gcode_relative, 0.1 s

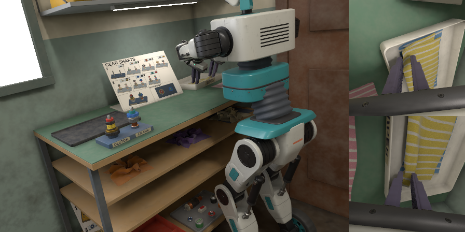R 713 -316 44, 44 -1 -90, 87 26 42, 18. L 655 -126 43, 47 -14 -87, 87 26 42, 18. Base. Camera -799 937 429, 81 -49 -31, -55 -83 -14

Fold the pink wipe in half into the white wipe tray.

T1 G91 G1 X-0.4 Y0.2 Z9.6 A0.0 B0.4 C0.0 S18.0
T2 G91 G1 X-0.8 Y-1.0 Z9.3 A-0.1 B0.6 C0.0 S20.7
